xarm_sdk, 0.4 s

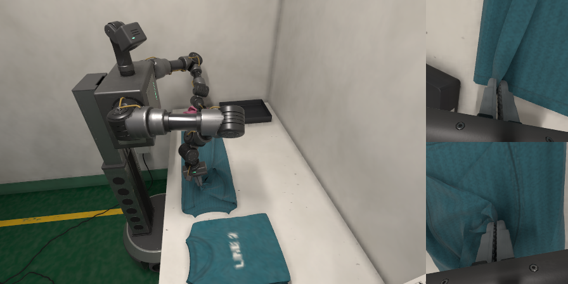R 316 -209 37, 17 0 -99, -99 0 -17, 3. L 425 299 35, 42 0 -91, -91 0 -42, 4. Base. Camera 331 -957 875, 6 79 -61, 99 -10 -3
right.set_servo_cartesian([315.6, -209.1, 36.9, -170.1, -0.1, -90.1])
right.set_gripper_position(21)
left.set_servo_cartesian([424.8, 299.3, 34.7, -155.1, -0.3, -89.9])
left.set_gripper_position(35)
base.move(0.0, 0.0, 0.0)

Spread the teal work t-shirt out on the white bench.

right.set_servo_cartesian([305.9, -209.1, 33.2, -169.7, -0.2, -90.0])
right.set_gripper_position(230)
left.set_servo_cartesian([422.6, 299.1, 32.0, -155.1, -0.3, -89.9])
left.set_gripper_position(236)
